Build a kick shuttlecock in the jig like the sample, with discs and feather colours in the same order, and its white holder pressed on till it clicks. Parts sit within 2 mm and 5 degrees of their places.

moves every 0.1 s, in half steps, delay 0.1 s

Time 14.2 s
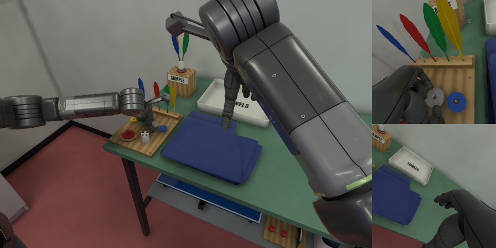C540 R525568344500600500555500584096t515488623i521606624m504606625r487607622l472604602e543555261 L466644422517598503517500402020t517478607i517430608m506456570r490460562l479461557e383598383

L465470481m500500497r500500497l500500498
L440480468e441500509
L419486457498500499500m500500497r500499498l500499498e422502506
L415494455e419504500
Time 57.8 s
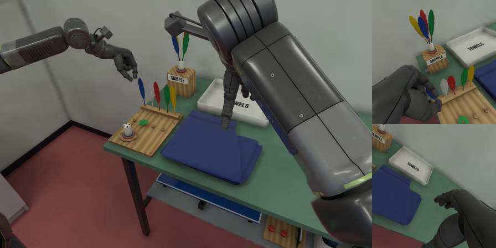C540 R525568344500600500555500584096t515488623i521606624m504606625r487607622l472604602e543555261 L450602442533593483452501412000t516463623i516442624m506456573r490460565l478461559e352571394

L507512547m500500501r500500501
L502508522
Lt500501500
hold
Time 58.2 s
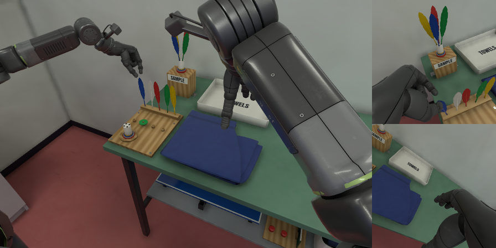C540 R525568344500600500555500584096t515488623i521606624m504606625r487607622l472604602e543555261 L452604453535592483456500410006t515468625i515438626m506456574r490460566l478461559e359572396

hold
hold
L498506499
L500514500
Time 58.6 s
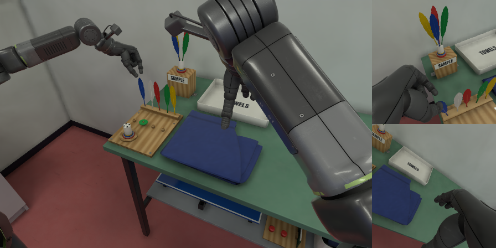C540 R525567344500600500555500584096t515488623i521606624m504606625r487607622l472604602e543555261 L452604453535592483456501410005t515468624i515438626m506456574r490460566l478461559e359572395

L501526498499500502500
L501534498
L501532498
L501524498
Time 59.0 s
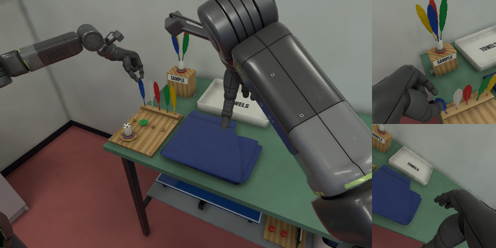C540 R525568344500600500555500584096t515488623i521606624m504606625r487607622l472604602e543555261 L453610453534592483456500410005t515468624i515438626m506456574r490460566l478461559e360574395

hold
L499502497
hold
Lt500495500i500506500
hold
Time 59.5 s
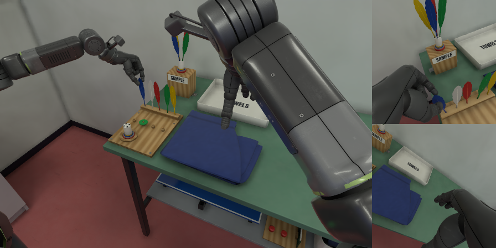C540 R525567344500600500555500584096t515488623i521606624m504606625r487607622l472604602e543555261 L453613453534592483456500410005t515468624i515438626m506456574r490460566l478461559e360575395

Lt500495500i501507500
Lt500495500i501507499
Lt500496500
Lt500496500
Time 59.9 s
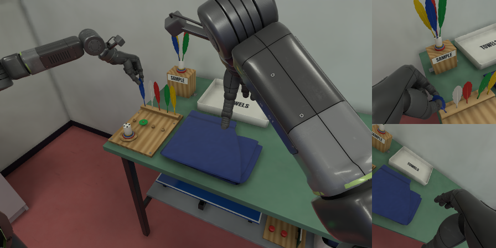C540 R525567344500600500555500584096t515488623i521606624m504606625r487607622l472604602e543555261 L453613453534592483456500410000t515462624i516446626m506456574r490460566l478461559e360575395

L498494499t500498499
L498486499t501495498i501506498m500500497r500500497l501500498
L498474499
L497462496501502498500t501494498i501507498m500500497r500500497l501500497
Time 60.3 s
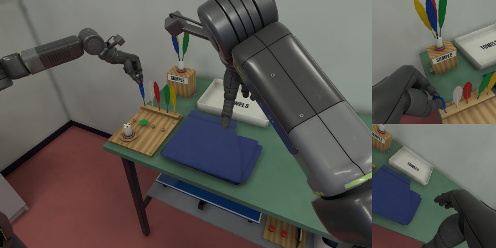C540 R525568344500600500555500584096t515488623i521606624m504606625r487607622l472604602e543555261 L453612453534592483456500410000t515461624i516447626m506456574r490460566l478461559e360575395

L491458486502506496500m500500497r500500497
L483462468505512496500m500500497r500500497l500500498e462486498
L474470446507522495500m500500497l500500498
L464478427509530491500
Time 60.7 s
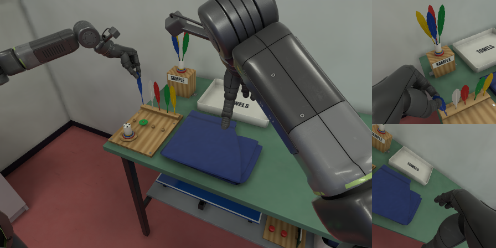C540 R525568344500600500555500584096t515488623i521606624m504606625r487607622l472604602e543555261 L451605451535592483453502412000t515461624i517448626m506456569r490460562l479461556e356573395

L459488415510534489500m500500498r500499498l500499498
L459486411513536489500
L462488410512538490500
L462486410510538489500
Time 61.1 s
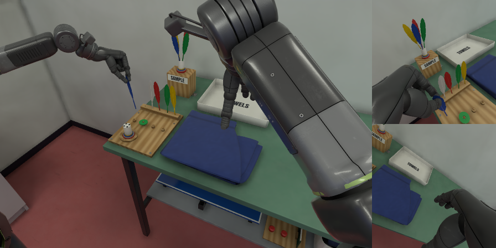C540 R525567344500600500555500584096t515488623i521606624m504606625r487607622l472604602e543555260 L444602435537591482435512425000t515461624i517448626m506456567r490459560l478460554e340573391

L462488410510538489500
L460486409513538489500
L464490418510534489500
L471496431509528491500
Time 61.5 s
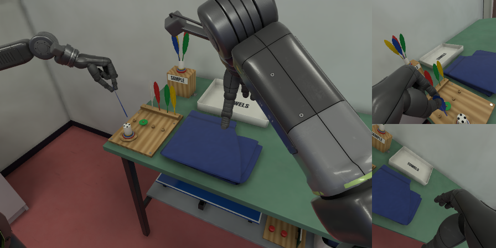C540 R525568344500600500555500584096t515488623i521606624m504606625r487607622l472604602e543555261 L436599417539590480419523446000t515461624i517448626m506456567r490459559l478460554e326572384

L480502451505520494500e471488482
L491504475502512496500
L497504492
L501502498
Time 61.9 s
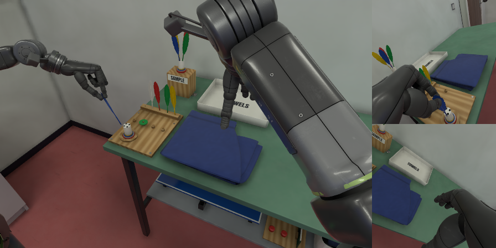C540 R524567344500600500555500584096t515488623i521606624m504606625r487607622l472604602e543555261 L432599406540589479413529460000t515461624i517448626m506456567r490459559l478460554e319570380

hold
hold
hold
L499498497501498498500
L500498496502496496500
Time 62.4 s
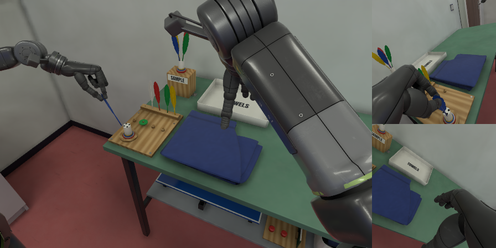C540 R524567344500600500555500584096t515488623i521606624m504606625r487607622l472604602e543555261 L432600406540589478413529460000t515461624i517448626m506456567r490459559l478460554e319570380

L500500496501496494500
L502500496501496494500
hold
L499498497501498498500
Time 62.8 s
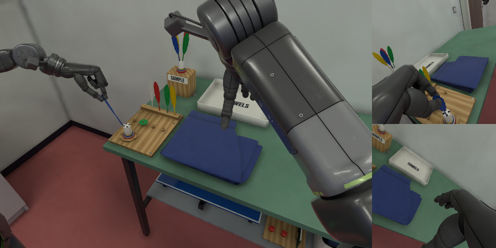C540 R524567344500600500555500584096t515488623i521606624m504606625r487607622l472604602e543555261 L433600406543588480415532458000t515461624i517448626m506456567r490459559l478460554e318570379

L499498497
hold
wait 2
L500500500
L500502500
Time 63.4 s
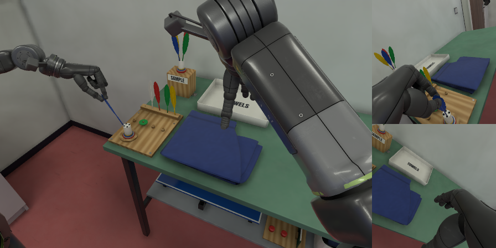C540 R524567344500600500555500584096t515488623i521606624m504606625r487607622l472604602e543555261 L433600406544588481416533457000t515461624i517448626m506456567r490459559l478460554e318570379

L500504500
L501504498
L501506498
L503508499
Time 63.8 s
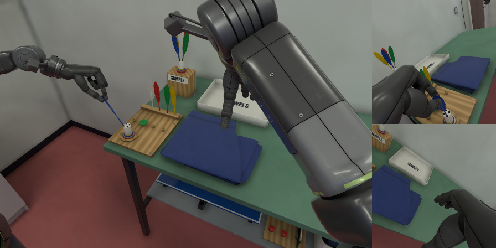C540 R524567344500600500555500584096t515488623i521606624m504606625r487607622l472604602e543555261 L433601406544588481416533457000t515461624i517448626m506456567r490459559l478460554e318570379

L503512499
L504514500
L504516500
L502512501
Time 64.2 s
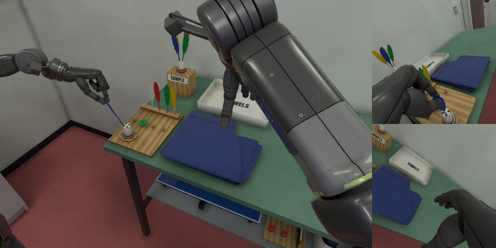C540 R524567344500600500555500584096t515488623i521606624m504606625r487607622l472604602e543555261 L433603406544587481416533457000t515461624i517448626m506456567r490459559l478460554e318572379

L500508500
hold
L501500498
hold
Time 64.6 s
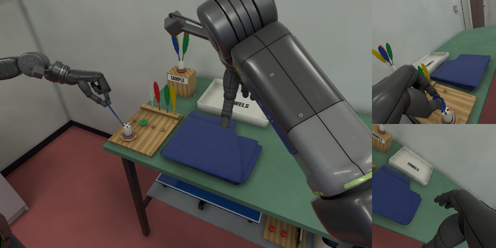C540 R525567344500600500555500584096t515488623i521606624m504606625r487607622l472604602e543555261 L434606406544588481416533457000t515461624i517448626m506456567r490459559l478460554e319572379

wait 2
Lt500497499i500503499
Lt500499500i500501500
Lt500501500i500499500
Lt500502500i500498500
Lt500502500i500498500
Lt500503500i499497500
Lt500506500i499492500m500500502r500500502l500500502
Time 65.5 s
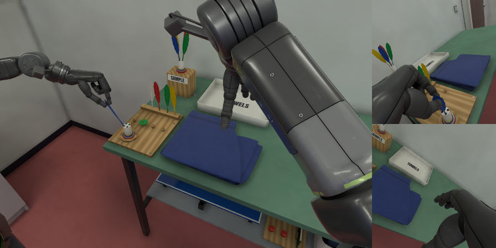C540 R525567344500600500555500584096t515488623i521606624m504606625r487607622l472604602e543555261 L434606406544588481416533457000t515463624i516446626m506456567r490459559l478460554e319573379

Lt500504500r500502503l500501504
Lm500500502r500502503
Lm500500502r500501503l501501503
Lm500500502l501501502
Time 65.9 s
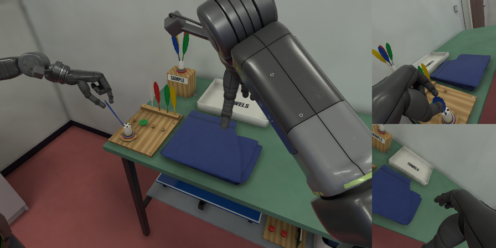C540 R525567344500600500555500584096t515488623i521606624m504606625r487607622l472604602e543555261 L434606406544588481416533457005t515468624i516439626m506456569r490461562l478460557e319573379

Lm500500502r500500502l500500502
Lm500500502r500500502l500500501
Lm500500502r500499501l500500501
Lm500500502r500499501
Lm500500502r500499501
L498494499m500500502
L496486498
L493474496
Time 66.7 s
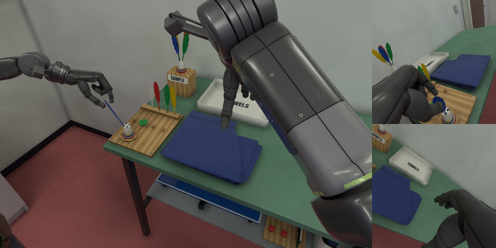C540 R525567344500600500555500584096t515488623i521606624m504606625r487607622l472604602e543555261 L434606406544588481416533457005t515468624i516438626m506456574r490460566l479461560e319572379

L489460494
L496458498501496503500
L513464509501490507500
L537480524501482514500
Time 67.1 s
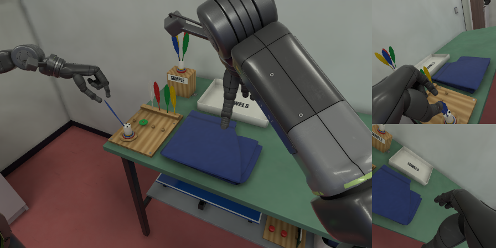C540 R524567344500600500555500584096t515488623i521606624m504606625r487607622l472604602e543555261 L432599406544588481416533456005t515468624i516438626m506456574r490460566l479461560e318570379

L559494538503476520500
L575504546504472522500
L579508548503470524500e607512550
L579506548503468524500
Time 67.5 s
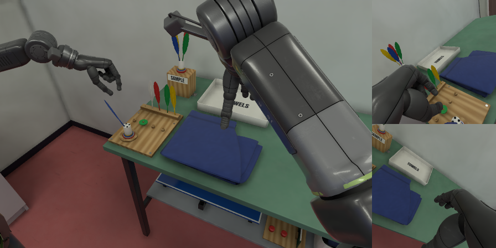C540 R524567344500600500555500584096t515488623i521606624m504606625r487607622l472604602e543555261 L442598413535593488420523445005t515468624i516438626m506456574r490460566l479461560e331573387

L577506547504468522500
L579508548504468522500
L579508548505468525500
L579508548505468525500
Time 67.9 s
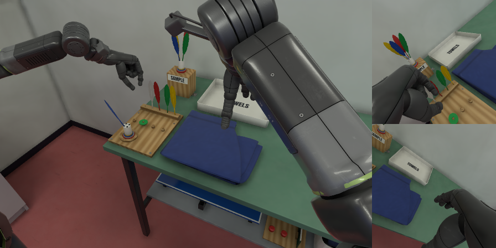C540 R525568344500600500555500584096t515488623i521606624m504606625r487607622l472604602e543555261 L458600424521598496431512428005t515468624i516438626m506456574r490460566l479461560e355573394

L578508550503470524500
L573510545504472522500
L566512542505474521500
L551512531505478516500
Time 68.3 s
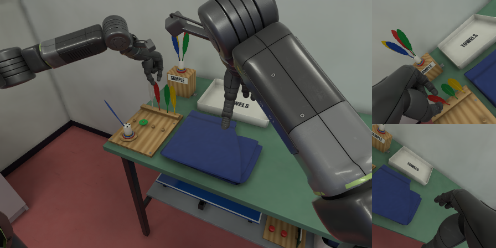C540 R525568344500600500555500584096t515488623i521606624m504606625r487607622l472604602e543555261 L473602434504600500447503415005t515468624i516438626m506456574r490460566l479461560e382569395

L532512521503486511500
L512510511502494505500
hold
hold
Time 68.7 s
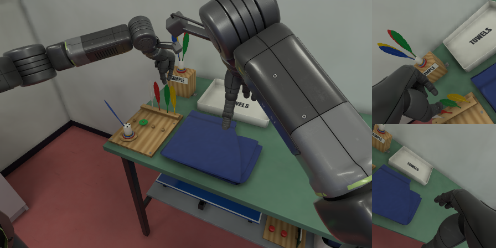C540 R525568344500600500555500584096t515488623i521606624m504606625r487607622l472604602e543555261 L481604439495600502456500410005t515468624i516438626m506456574r490460566l479461560e397566391

hold
hold
L498506499
L498514499e500500500
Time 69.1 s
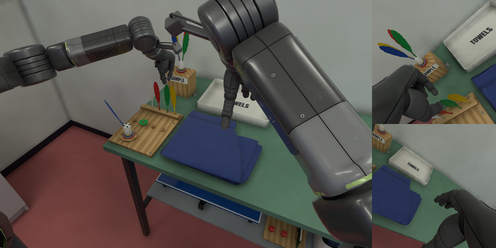C540 R525567344500600500555500584096t515488623i521606624m504606625r487607622l472604602e543555261 L481604439495600503456500410005t515468624i516438626m506456574r490460566l479461560e397566391

L496526500
L495532502
L493532501498500499500
L496524500
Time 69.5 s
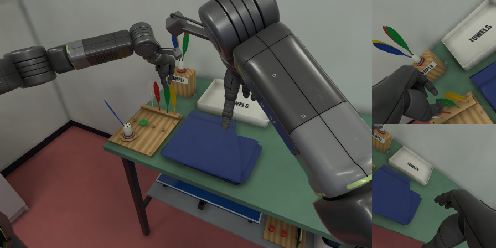C540 R525568344500600500555500584096t515488623i521606624m504606625r487607622l472604602e543555260 L481609440495600502456500410005t515468624i516438626m506456574r490460566l479461560e396568391

L496512500
hold
hold
L498498499t500497500i500504500
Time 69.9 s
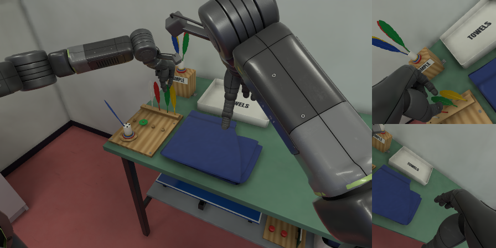C540 R525568344500600500555500584096t515488623i521606624m504606625r487607622l472604602e543555260 L481613440496600502456500410005t515468624i516438626m506456574r490460566l479461560e396570391

Lt500495500i500506500
Lt500495500i500506500
Lt500495500i501507500
Lt500495500i501506499
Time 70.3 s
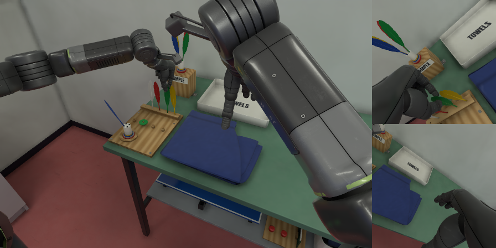C540 R525568344500600500555500584096t515488623i521606624m504606625r487607622l472604602e543555260 L481613440496600502456500410000t515463625i516444626m506456574r490460566l479461560e396570391

Lt500495500
L496496498t500497499
L496490498t501495498i501506498m500500499r500500499l500500499
L498482499t501495498i501508498m500500497r500500497l501500497
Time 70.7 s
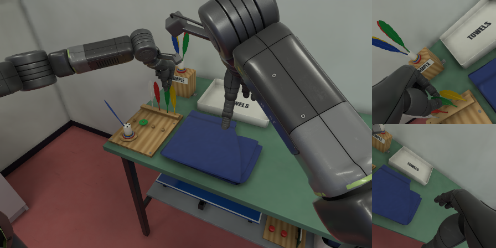C540 R525568344500600500555500584096t515488623i521606624m504606625r487607622l472604602e543555260 L481613440496600502456500410000t515461625i516447626m506456574r490460566l479461560e396570391

L498470499
L497460496500498500500m500500497r500500497
L490460485503492499500t501494498m500500497r500500497l500500498
L478466473505484498500i501505498m500500497l500500498
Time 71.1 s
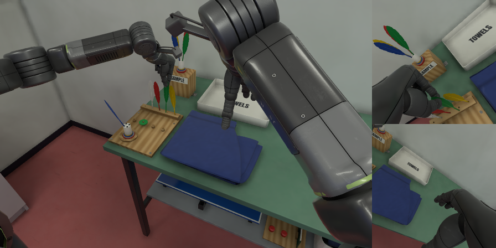C540 R525568344500600500555500584096t515488623i521606624m504606625r487607622l472604602e543555260 L481607439496600502457500410000t515461625i517449626m507456571r490460563l479461557e396567391

L467478460510476498500
L459486449510470498500m500500497r500499498l500499498
L456490443511466497500e478506507
L455490440511464497500e484504505
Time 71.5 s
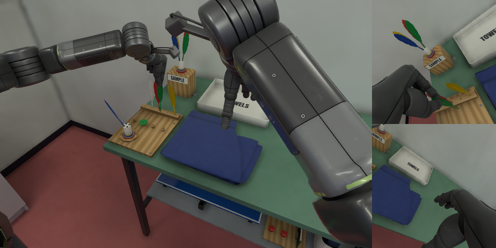C540 R525568344500600500555500584096t515488623i521606624m504606625r487607622l472604602e543555260 L474603431497600508474507404000t515462625i517450625m507456567r491460560l479460554e392568393

L455490440513464498500
L455492440512464499500
L455492440510464498500
L457490441510464498500e507490499
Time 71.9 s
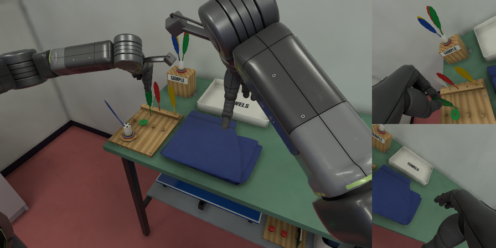C540 R525568344500600500555500584096t515488623i521606624m504606625r487607622l472604602e543555261 L466601419496599516499516401000t515463625i517450625m507456566r491459559l479460554e389570394

L459492440510466498500e509426509
L460492443510468498500e515376510
L455492444510466498500e523358499
L455492444510464498500i500502499r499499499l500499500e533376485
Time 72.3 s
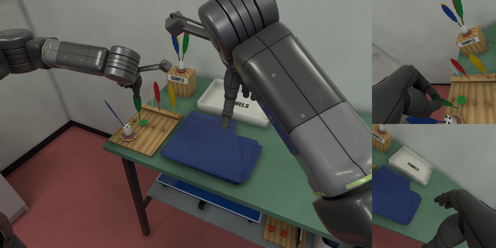C540 R525568344500600500555500584096t515488623i521606624m504606625r487607622l472604602e543555261 L458599407494597523522524405000t515463625i517450625m507456566r491459559l479460554e390558395

L458494451510466498500e535404480
L464500461507472499500e529434479
L478502477503482499500e522462484
L488506489e512478490
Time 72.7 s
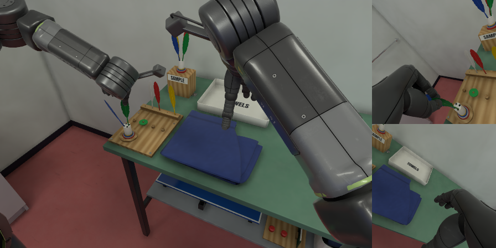C540 R525568344500600500555500584096t515488623i521606624m504606625r487607622l472604602e543555260 L450599399490596528541529414000t515463625i517450625m507456566r490458559l478459554e396538392

Le505488496
L496500500
hold
hold
hold
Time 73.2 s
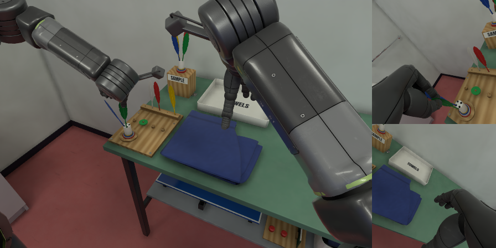C540 R525568344500600500555500584096t515488623i521606624m504606625r487607622l472604602e543555261 L449600398490596527543529415000t515463625i517450625m507456566r490458559l478459554e397535391

hold
hold
hold
L496498500
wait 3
L497498501503498499500e507492495
L498498504e505484494
L498496504e505486494
L496496503502498496500e503486495
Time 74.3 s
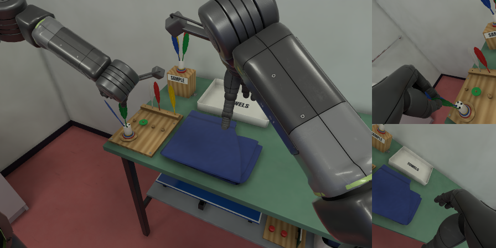C540 R525568344500600500555500584096t515488623i521606624m504606625r487607622l472604602e543555261 L449600398490595528544530415000t515463625i517450625m507456566r490458559l478459554e398533390

L496496503
L497496501501500498500
hold
hold
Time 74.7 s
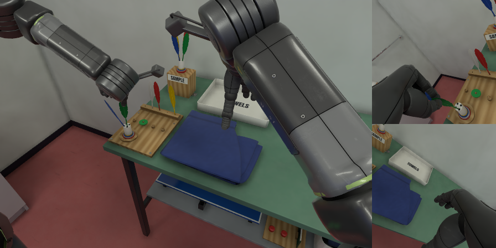C540 R525568344500600500555500584096t515488623i521606624m504606625r487607622l472604602e543555261 L449599399491595529545530416000t515463625i517450625m507456566r490458559l478459554e398531389

Le501494498
L498500499e505486494
L498502499e506482492
L497504501e505488494
L496504500e505494496
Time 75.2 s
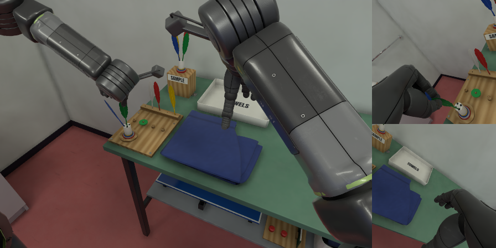C540 R525567344500600500555500584096t515488623i521606624m504606625r487607622l472604602e543555261 L449600399491595529545530416000t515463625i517450625m507456566r490458559l478459554e399529388

L496506500
L496508503
L495512504
L495514504
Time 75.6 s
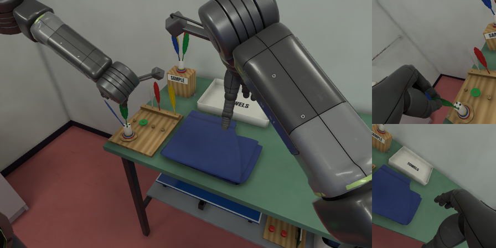C540 R525568344500600500555500584096t515488623i521606624m504606625r487607622l472604602e543555261 L449601399491595529545530416000t515463625i517450625m507456566r490458559l478459554e399529388

L496514503
L496512503
L496508500
L496504500
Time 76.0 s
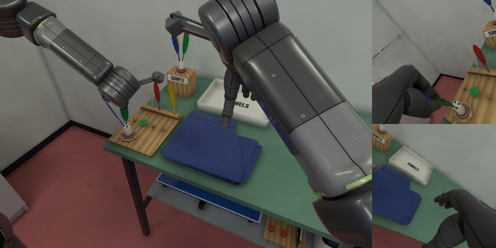C540 R525568344500600500555500584096t515488623i521606624m504606625r487607622l472604602e543555261 L449604400491595529545530416000t515463625i517450625m507456566r490458559l478459554e399531389

hold
hold
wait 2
Lt501496499i500501500
Lt500501500i500499500
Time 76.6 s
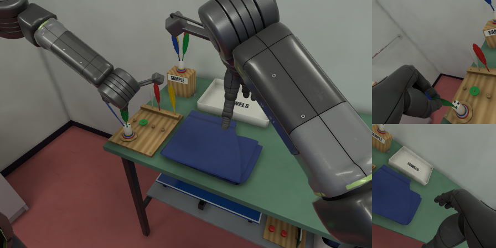C540 R525568344500600500555500584096t515488623i521606624m504606625r487607622l472604602e543555261 L449605400491595529545530416000t515463625i517450625m507456566r490458559l478459554e399531389

hold
Lt500502500i500499500
Lt500501500i499497501
Lt500502500i499495502
